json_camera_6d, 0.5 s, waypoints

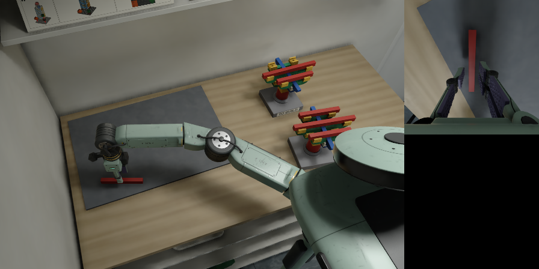R -306 150 1339, -1 58 81, -1 -81 58, 30. Base. Camera 1250, 1 -58 -81
{"arm": {"position": [-0.306, 0.150, 1.339], "rotation": [-1.000, 0.006, -0.013, -0.012, -0.815, 0.579], "gripper": 0.030}, "base": [0.000, 0.000, 0.000]}

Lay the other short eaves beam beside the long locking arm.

{"arm": {"position": [-0.308, 0.170, 1.367], "rotation": [-1.000, -0.001, -0.009, -0.004, -0.815, 0.579], "gripper": 0.030}, "base": [0.000, 0.000, 0.000]}
